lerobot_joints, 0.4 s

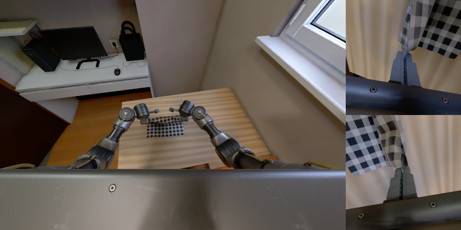R joints 24 2 -32 77 -28 -77 -35, 565 -69 112, 34 4 -94, 94 8 34, 2. L joints 20 12 -24 86 -45 -81 -18, 544 193 113, 33 9 -94, -94 -7 -34, 2. Torso joints 943. Base. Head 0 58. Camera 119 0 844, 53 0 -85, 0 -100 0
{"right_j1.pos": 24.3, "right_j2.pos": 2.1, "right_j3.pos": -32.5, "right_j4.pos": 76.8, "right_j5.pos": -27.8, "right_j6.pos": -77.0, "right_j7.pos": -34.8, "right_grip.pos": 2, "left_j1.pos": 19.6, "left_j2.pos": 11.7, "left_j3.pos": -23.6, "left_j4.pos": 86.2, "left_j5.pos": -44.6, "left_j6.pos": -81.3, "left_j7.pos": -18.2, "left_grip.pos": 2, "t1.pos": 943.0, "forward.pos": 0.0, "left.pos": 0.0, "turn_left.pos": 0.0, "pan.pos": 0.0, "tilt.pos": 58.1}

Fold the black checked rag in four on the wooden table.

{"right_j1.pos": 21.7, "right_j2.pos": 4.4, "right_j3.pos": -37.6, "right_j4.pos": 78.0, "right_j5.pos": -24.6, "right_j6.pos": -74.2, "right_j7.pos": -32.9, "right_grip.pos": 4, "left_j1.pos": 17.2, "left_j2.pos": 15.5, "left_j3.pos": -30.6, "left_j4.pos": 87.5, "left_j5.pos": -39.7, "left_j6.pos": -77.6, "left_j7.pos": -15.7, "left_grip.pos": 4, "t1.pos": 943.0, "forward.pos": 0.0, "left.pos": 0.0, "turn_left.pos": 0.0, "pan.pos": 0.0, "tilt.pos": 58.1}
